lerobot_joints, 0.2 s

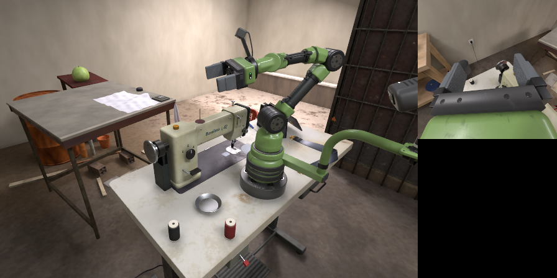R joints 28 -48 146 20 5 152, 181 -91 430, 88 -44 -19, -42 -90 10, 94. Camera 647 388 589, -60 -65 -47, -74 68 1
{"j1.pos": 27.7, "j2.pos": -48.2, "j3.pos": 145.7, "j4.pos": 19.6, "j5.pos": 4.5, "j6.pos": 151.9, "grip.pos": 100}

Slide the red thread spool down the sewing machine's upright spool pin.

{"j1.pos": 18.4, "j2.pos": -35.5, "j3.pos": 143.3, "j4.pos": 20.9, "j5.pos": -0.7, "j6.pos": 152.9, "grip.pos": 64}
